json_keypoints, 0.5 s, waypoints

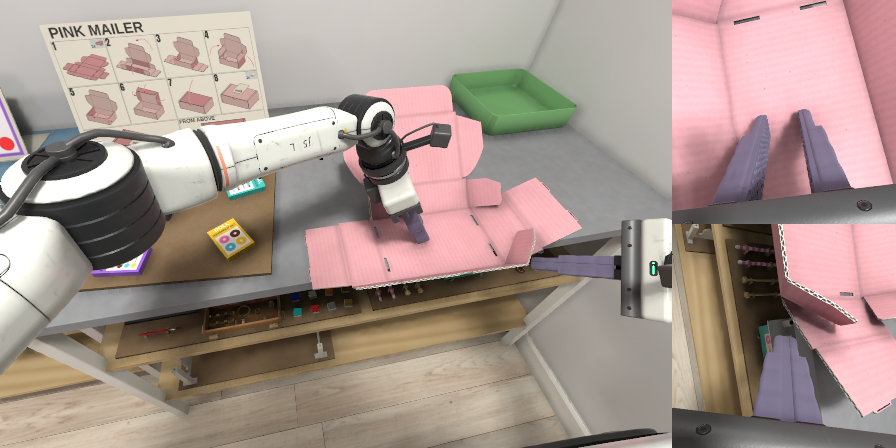R 385 -412 815, 61 32 -73, 80 -26 55, 0. L 491 -222 822, -3 -46 -89, -100 6 0, 29. Base. Head -9 49. Camera 148 -12 1258, 65 -10 -75, -15 -99 0
{"right": {"points": [312.9, -450.1, 903.0, 377.5, -409.2, 810.0, 393.4, -414.3, 821.0]}, "left": {"points": [494.6, -166.5, 927.9, 466.7, -220.5, 821.6, 516.0, -223.2, 821.5]}, "base": [0.0, 0.0, 0.000], "head": [-0.149, 0.850]}

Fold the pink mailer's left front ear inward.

{"right": {"points": [339.7, -406.3, 994.4, 383.1, -352.8, 892.4, 425.9, -382.5, 909.8]}, "left": {"points": [476.7, -87.8, 984.0, 465.8, -159.2, 887.6, 486.3, -159.6, 887.8]}, "base": [-0.1, 0.0, 0.000]}
